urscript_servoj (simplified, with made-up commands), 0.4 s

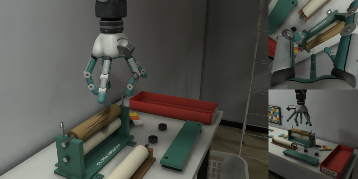R joints 3 42 88 0 50 -1, 660 -30 196, -1 0 -100, 100 -3 -1, 75, tips 0 -45 147, 111 -36 131, 27 36 147, -27 37 146, -113 -37 129. Torso joints 793. Camera 327 531 409, 41 -85 -32, -90 -44 0
servoj([0.0497, 0.7311, 1.5350, -0.0044, 0.8793, -0.0213])
rq_move(134)
set_thumb([0.000, -0.045, 0.147])
set_index([0.111, -0.036, 0.131])
set_middle([0.027, 0.036, 0.147])
set_ring([-0.027, 0.037, 0.146])
set_little([-0.113, -0.037, 0.129])
set_torso([0.793])

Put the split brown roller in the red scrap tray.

servoj([0.0031, 0.9094, 1.3480, -0.0001, 0.8832, 0.0215])
rq_move(135)
set_thumb([0.000, -0.046, 0.147])
set_index([0.113, -0.036, 0.129])
set_little([-0.113, -0.037, 0.128])
